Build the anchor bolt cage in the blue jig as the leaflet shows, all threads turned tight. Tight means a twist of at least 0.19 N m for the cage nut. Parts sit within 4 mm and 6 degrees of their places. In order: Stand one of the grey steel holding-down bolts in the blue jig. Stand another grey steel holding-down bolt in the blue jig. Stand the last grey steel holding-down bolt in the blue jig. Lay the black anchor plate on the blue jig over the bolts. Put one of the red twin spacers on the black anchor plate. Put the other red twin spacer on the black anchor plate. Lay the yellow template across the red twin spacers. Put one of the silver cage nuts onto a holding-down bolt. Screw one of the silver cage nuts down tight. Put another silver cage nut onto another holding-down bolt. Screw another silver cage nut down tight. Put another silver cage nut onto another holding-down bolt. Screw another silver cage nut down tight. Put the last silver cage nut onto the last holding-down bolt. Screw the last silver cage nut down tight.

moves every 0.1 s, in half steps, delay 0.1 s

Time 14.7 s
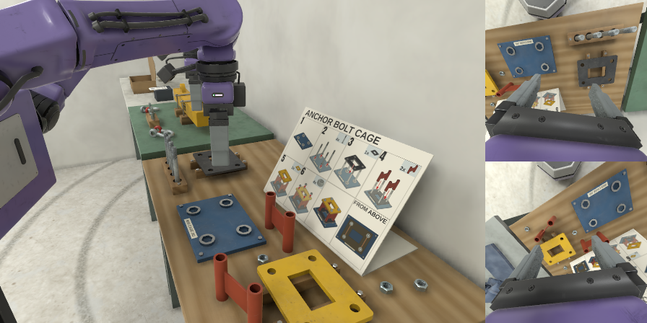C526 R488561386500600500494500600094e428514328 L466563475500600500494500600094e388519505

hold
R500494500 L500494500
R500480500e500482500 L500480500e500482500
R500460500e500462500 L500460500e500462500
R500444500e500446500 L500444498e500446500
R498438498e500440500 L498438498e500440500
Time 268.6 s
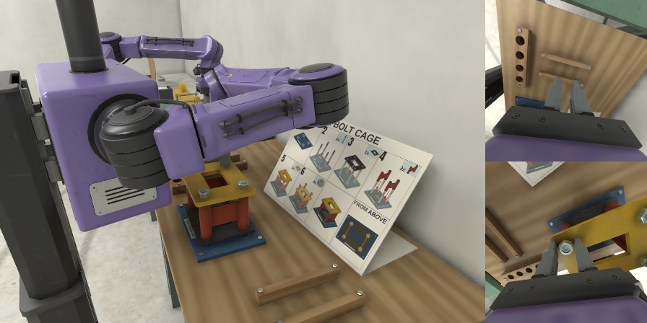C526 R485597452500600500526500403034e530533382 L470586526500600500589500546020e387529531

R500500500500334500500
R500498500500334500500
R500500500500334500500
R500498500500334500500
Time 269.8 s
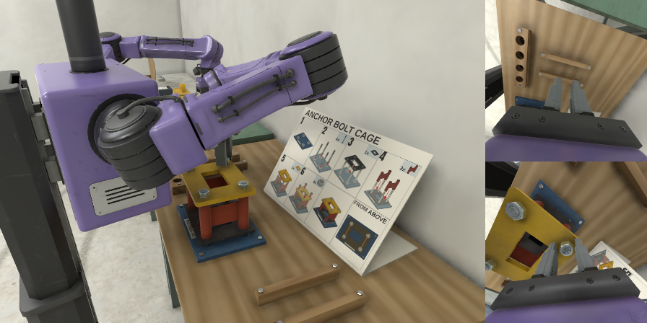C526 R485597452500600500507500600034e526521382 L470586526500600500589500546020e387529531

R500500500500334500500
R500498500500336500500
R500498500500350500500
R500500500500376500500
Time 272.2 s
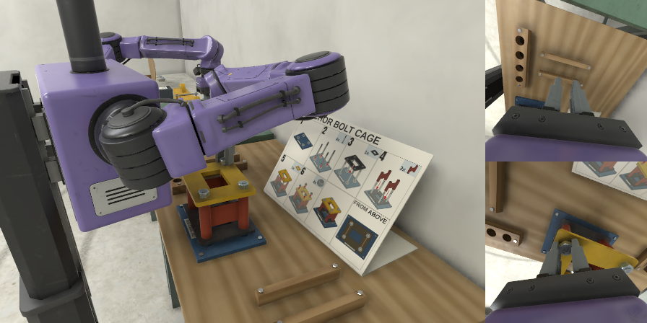C526 R485598452500600500567500426023e529530382 L471586526500600500589500546020e387529531

R498500498500666500500
R498500500500666500500
R498500500500666500500e508544500
R498500500500658500500
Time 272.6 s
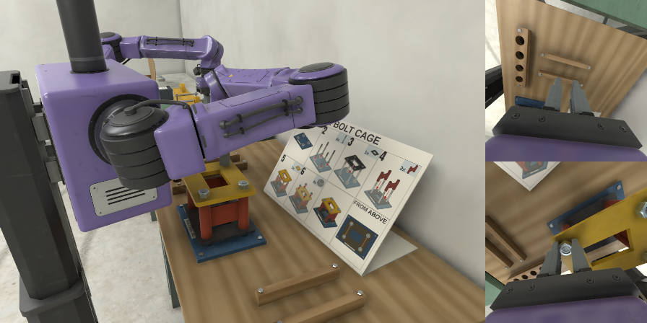C526 R485598452500600500495500400023e530534382 L471586526500600500589500546020e387529531

R498500500500616500500
R498500500500568500500
hold
hold
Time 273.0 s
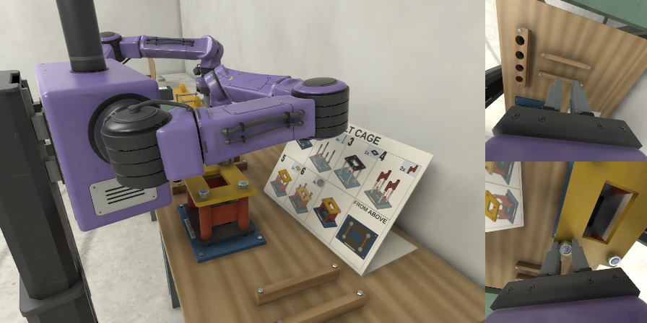C526 R485598452500600500431500428023e531539382 L471586526500600500589500546020e387529531

hold
hold
R498500500500450500511
R498500500500400500500
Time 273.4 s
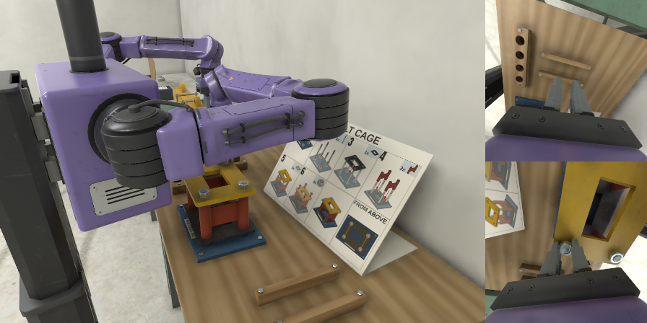C526 R485598452500600500430500429023e531539382 L471586526500600500589500546020e387529531

R498500500500358500500
R500500500500342500500
R500500498500336502500
R500498498500334500500
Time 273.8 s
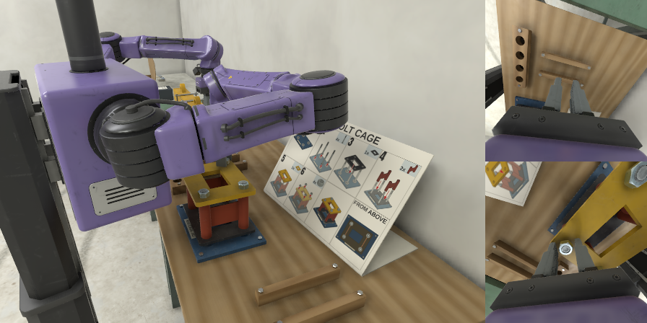C526 R485598452500600500482500402034e530535382 L470586526500600500589500546020e387529531

R500500500500334500500
R500498500500334500500
R500500500500334500500
R500498500500334500500
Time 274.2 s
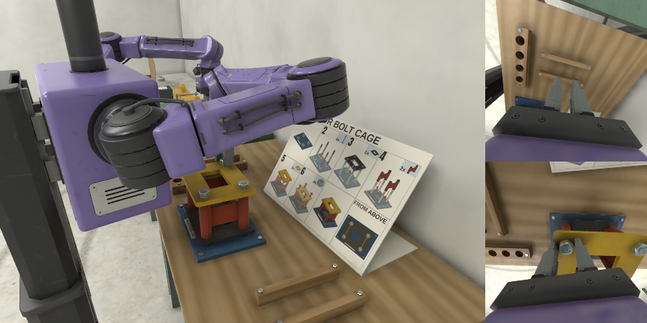C526 R485598452500600500574500433034e529529382 L470586526500600500589500546020e387529531

R500500500500334500500
R500498500500334500500
R500500500500334500500
R500500500500334500500
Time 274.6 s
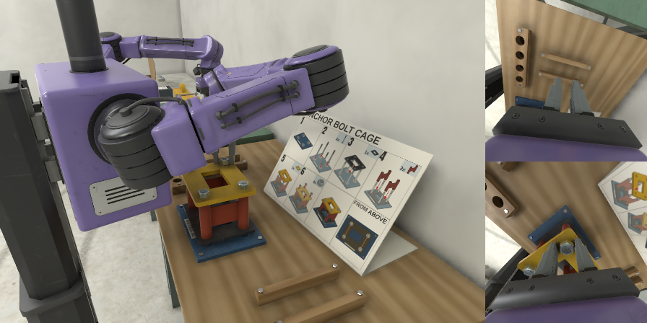C526 R485598452500600500600500504034e528526382 L471586526500600500589500546020e387529531

R500500500500334500500
R500500498500334500500
R500498500500334500500
R500498500500334500500
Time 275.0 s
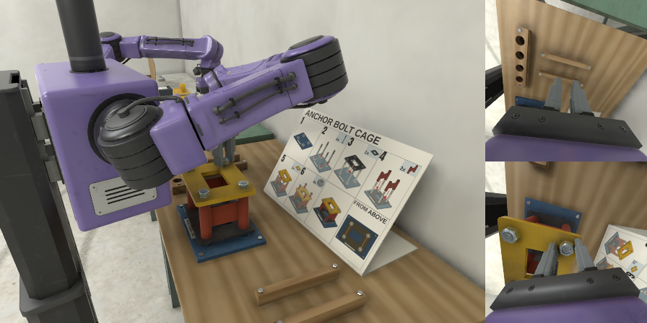C526 R485598452500600500550500587034e527522382 L471586526500600500589500546020e387529531

R500498500500334500500
R500500500500334500500
R500500500500334500500
R500500500500338500500
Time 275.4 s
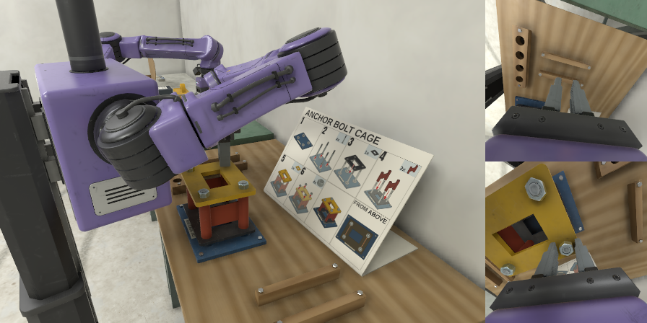C526 R485598452500600500463500593034e526520382 L470586526500600500589500546020e387529531

R500500498500350500500
R500500500500376500500
R500500500500446500500
R500500500500520500466
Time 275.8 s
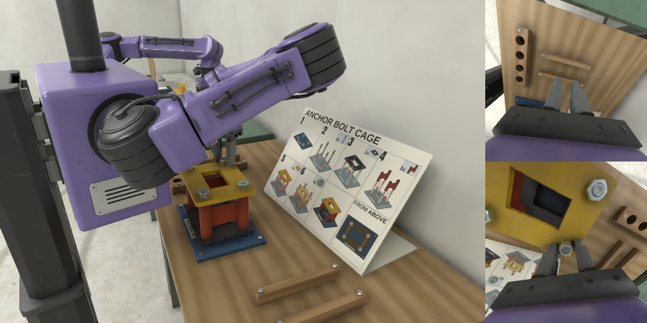C526 R485598452500600500409499541034e525518382 L470586526500600500589500546020e387529531

R500500500500590500500
R500500500500632500500
R500500500498654500500
R500500500498662500500
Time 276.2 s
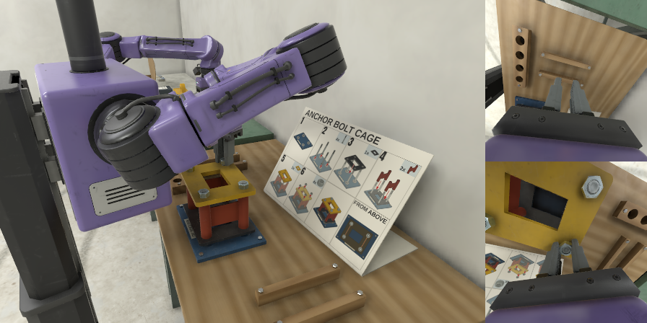C526 R485598452500600500434499575023e526519382 L471586526500600500589500546020e387529531

R500500500500666500500
R500500500500666500500
R500500498500666500500
R500500498500666500500e508522500
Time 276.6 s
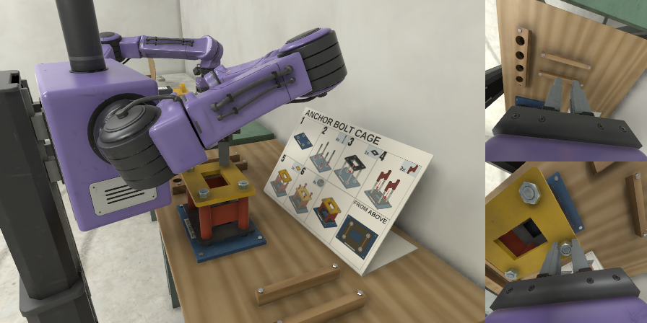C526 R485598452500600500505500600023e526521382 L470586526500600500589500546020e387529531

R500500498500666500500
R500500498500666500500
R500500498500666502500
R500500498500666502500
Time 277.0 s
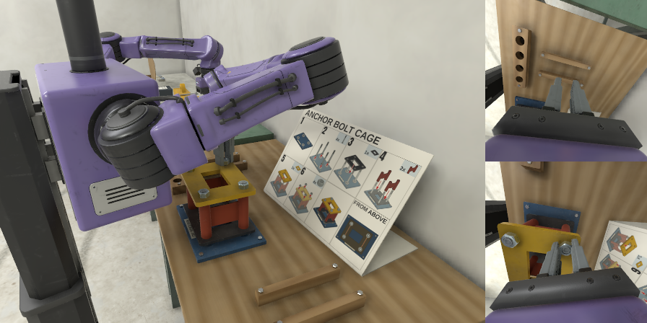C526 R485598452500600500587500549023e528525382 L471586526500600500589500546020e387529531

R500500498500666502500
R498500498500666500500
R498500498500666500500
R498500498500666502500
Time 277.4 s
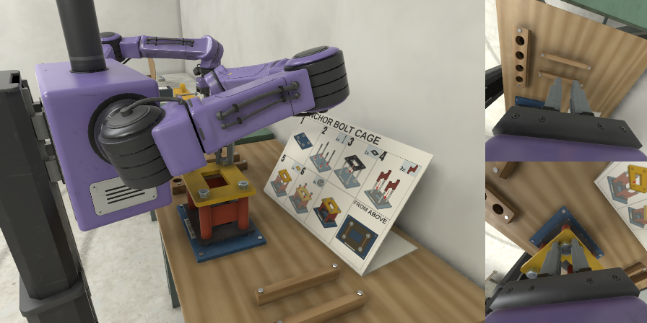C526 R485598452500600500593500463023e529528382 L471586526500600500589500546020e387529531

R498500498500666502500
R498500498500666502500
R498500498500666502500
R498500498500666502500
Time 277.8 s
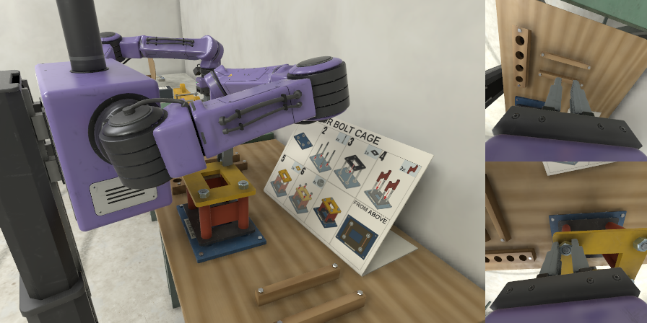C526 R485598452500600500529500404023e530532382 L471586526500600500589500546020e387529531

R498500498500666500500
R496500500500658500500
R496500500500618500500
hold
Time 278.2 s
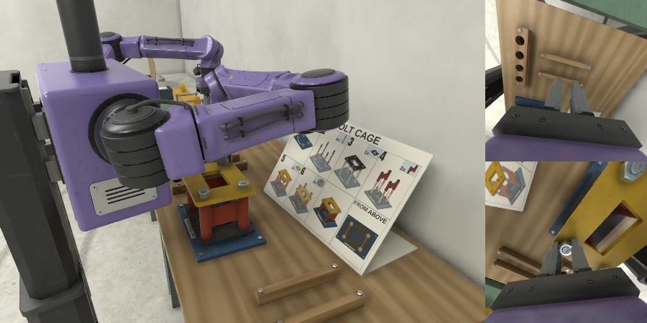C526 R485598452500600500453500412023e530536382 L471586526500600500589500546020e387529531

R498500500
hold
hold
hold
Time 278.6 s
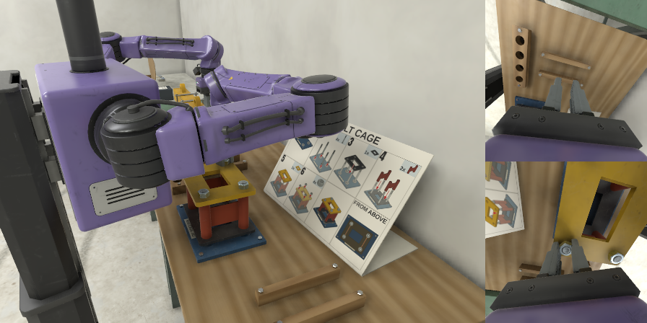C526 R485598452500600500429500429023e531538382 L471586526500600500589500546020e387529531

R498500500502452500511
R498500500500402500500
R498500500500360500500
R500500500500344500500
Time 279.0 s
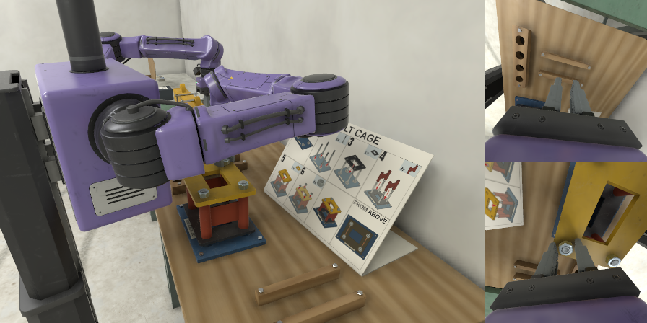C526 R485598452500600500451500413034e530536382 L470586526500600500589500546020e387529531

R500500500500340500500
R500500500500340500500
R500500500500340500500
R500498500500338500500
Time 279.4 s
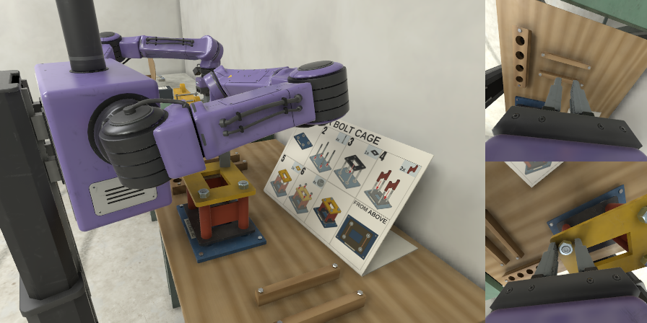C526 R485598452500600500534500406034e529531382 L470586526500600500589500546020e387529531

R500498500500338500500
R500498500500338500500
R500500498500338500500
R500500498500338500500
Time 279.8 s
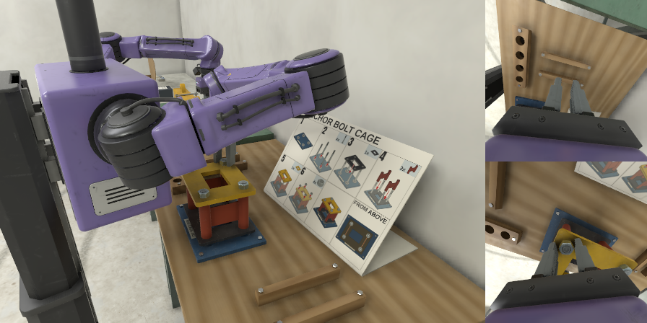C526 R485598452500600500594500466034e528526382 L470586526500600500589500546020e387529531

R500500500500338500500
R500500500500340500500
R500500500500340500500
R500500500500340500500
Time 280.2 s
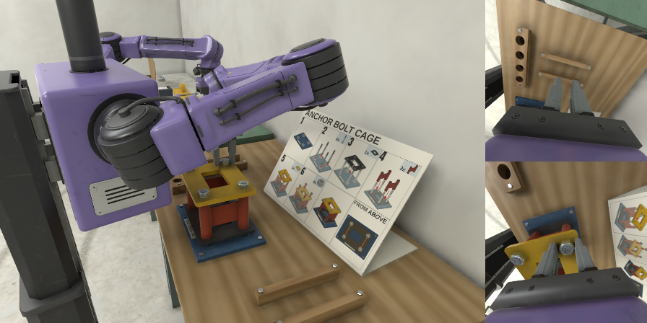C526 R485598452500600500587500550034e527523382 L470586526500600500589500546020e387529531

R500500500500338500500
R500500500500338500500
R500500500500338500500
R500498500500338500500
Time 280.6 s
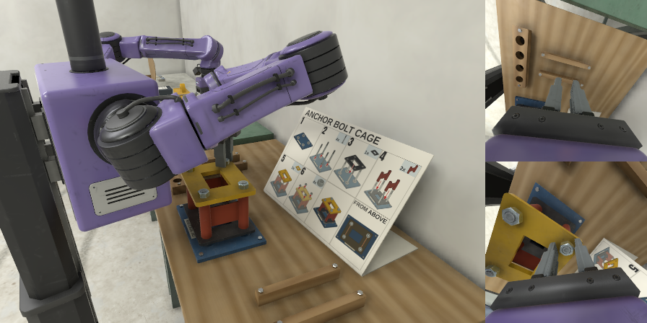C526 R485598452500600500518500598034e526521382 L470586526500600500589500546020e387529531

R500500500500338500500
R500500498500338500500
R500500500500338500500
R500500500500346500500
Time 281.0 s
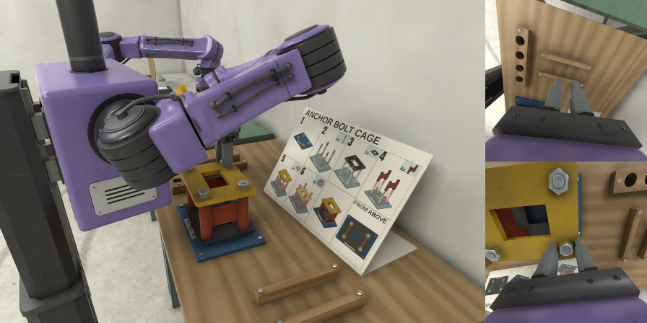C526 R485598452500600500444500583034e526519382 L470586526500600500589500546020e387529531

R500500500500388498500
R500500500500434498500
hold
hold
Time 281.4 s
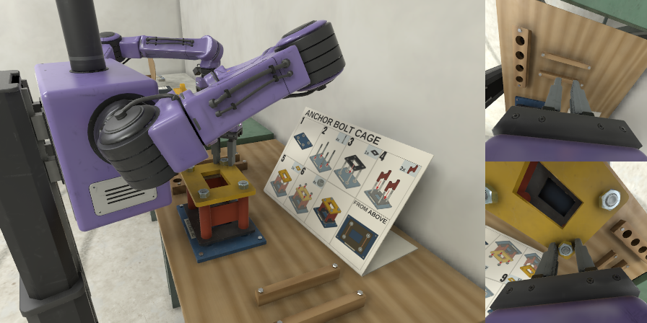C526 R485598452500600500404500528034e525518383 L470586526500600500589500546020e387529531

hold
hold
R500498500500546500466
R500498500500592500500
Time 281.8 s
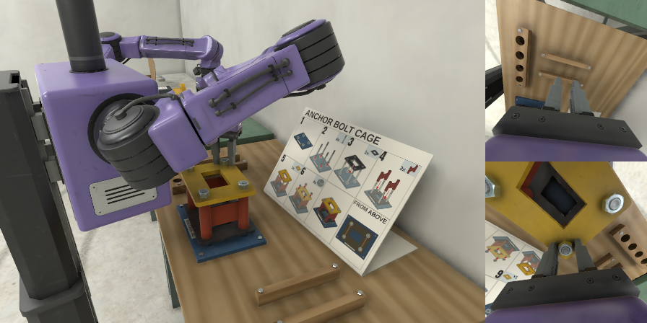C526 R485598452500600500403500526034e525518383 L470586526500600500589500546020e387529531

R500500500500632500500
R500500500500646502500
R500500500500652500500
R500500498500652500500e508518498
